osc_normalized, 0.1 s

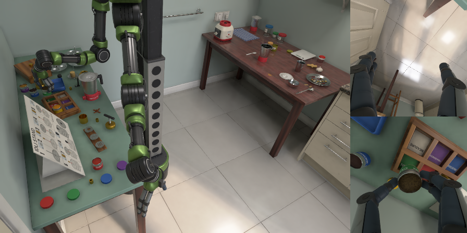R 506 -163 124, 1 0 -100, -67 74 0, 42, tips 0 -29 144, 12 30 146, -12 30 146. L 229 820 127, 6 13 -99, -89 -44 -11, 126, tips 0 75 145, 12 -74 147, -12 -74 147. Base. Camera 446 1270 1012, -40 -64 -66, -87 49 6

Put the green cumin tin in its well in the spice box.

[0.001, -0.001, -0.002, 0.003, -0.002, -0.006, 0.57, 0.000, 0.000, 0.000, 0.000, 0.000, 0.000, 0.000, 0.000, 0.000, 0.000, 0.000, 0.000, 0.000, 0.000, 0.000, -1.00, 0.000, 0.000, 0.000, 0.000, 0.000, 0.000, 0.000, 0.000, 0.000, 0.000, 0.000, 0.000]
